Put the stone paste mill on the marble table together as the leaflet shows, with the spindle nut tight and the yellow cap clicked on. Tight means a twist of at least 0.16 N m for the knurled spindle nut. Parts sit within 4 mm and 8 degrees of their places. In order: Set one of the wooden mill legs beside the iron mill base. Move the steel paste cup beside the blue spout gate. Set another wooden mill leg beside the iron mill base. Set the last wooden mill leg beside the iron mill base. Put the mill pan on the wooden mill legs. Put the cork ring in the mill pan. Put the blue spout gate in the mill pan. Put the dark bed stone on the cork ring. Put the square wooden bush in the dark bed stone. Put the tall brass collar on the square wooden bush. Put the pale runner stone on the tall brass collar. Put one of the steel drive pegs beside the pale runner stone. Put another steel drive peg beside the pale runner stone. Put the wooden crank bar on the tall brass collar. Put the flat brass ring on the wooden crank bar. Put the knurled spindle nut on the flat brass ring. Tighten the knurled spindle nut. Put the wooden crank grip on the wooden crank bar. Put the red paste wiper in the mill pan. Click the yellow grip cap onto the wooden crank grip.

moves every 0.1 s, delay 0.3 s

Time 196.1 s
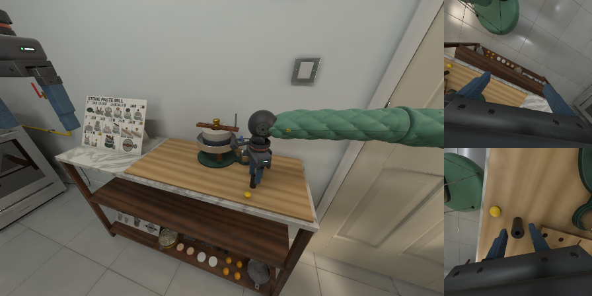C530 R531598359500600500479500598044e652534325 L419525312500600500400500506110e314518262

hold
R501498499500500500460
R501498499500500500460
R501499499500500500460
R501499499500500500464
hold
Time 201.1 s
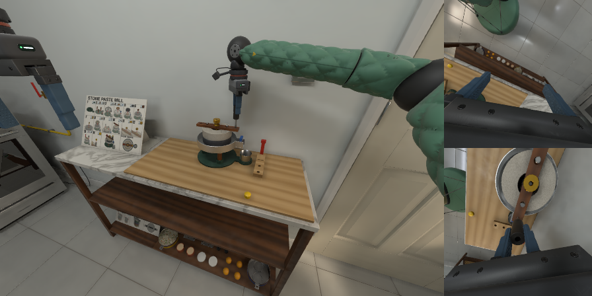C530 R515549406501600500479500598023e621511340 L419525312500600500400500506110e314517262

R501511498500500500514
R501505499
hold
R501499499
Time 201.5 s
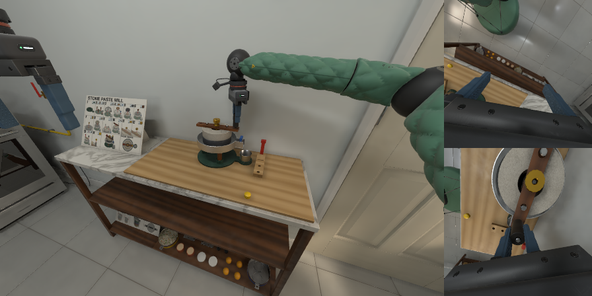C530 R515557405501600500479500598023e622515340 L419525311500600500400500506110e314517262

R501497499
R501489499
R501480498
R501473498
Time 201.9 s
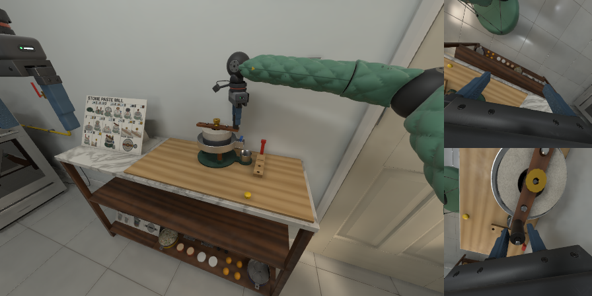C530 R515558405501600500479500598037e622516341 L419525311500600500400500506110e314517262

R501469498501499499500
R504473495501495499500
R507479492501490498500
R513486492501486497500
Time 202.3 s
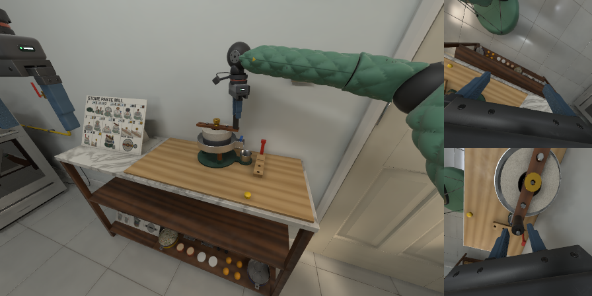C530 R515548405502600500478500598037e621511340 L419525311500600500400500506110e314517262

R517490493501483497500
R521496494501482497500
R522499495501482497500e512504494
R523503498502482497500e513505494
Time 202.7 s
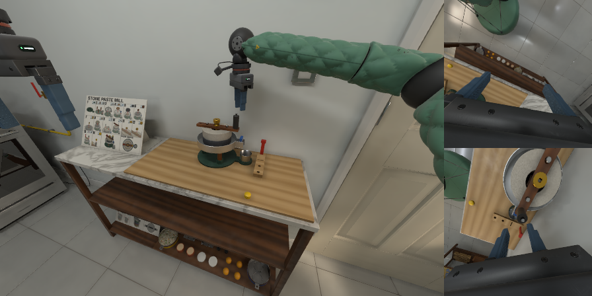C530 R519542403505600502463500593037e623509338 L419525311500600500400500506110e314517262

R525505500502481497503
R525509502502482498500
R525513504502482498500
R526517505503482498500
